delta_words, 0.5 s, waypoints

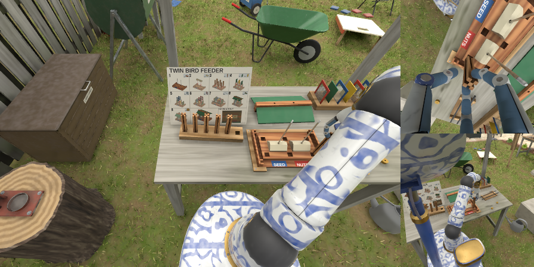R 539 600 421, -2 100 -2, 0 2 100, 27, tips 0 -28 147, 17 8 147, -16 6 146. Base. Head 0 54. Camera 1593, 0 81 59, 100 0 0

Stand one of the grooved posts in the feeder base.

R down 13 tipaway 0 close 15t500499500i492499497m509499497 B500500500 E500500
